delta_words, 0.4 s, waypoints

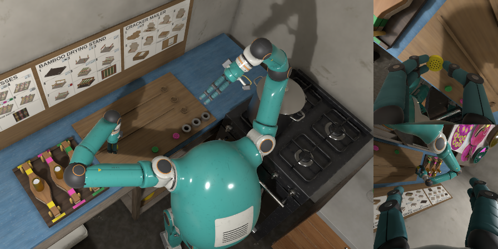R 210 964 776, -62 75 -25, -29 -51 -81, 126, tips 0 -75 146, 12 74 147, -12 74 147. L -146 1475 816, 0 100 -1, 9 0 100, 26, tips 0 22 145, 12 -21 146, -12 -21 146. Base. Camera 1600, 11 83 54, 99 -13 0

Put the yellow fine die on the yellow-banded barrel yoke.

R right 0 tipaway 0i500500500m500500500 L left 123 up 37 near 77 close 14t500488496i500509497m500509497 B500500500
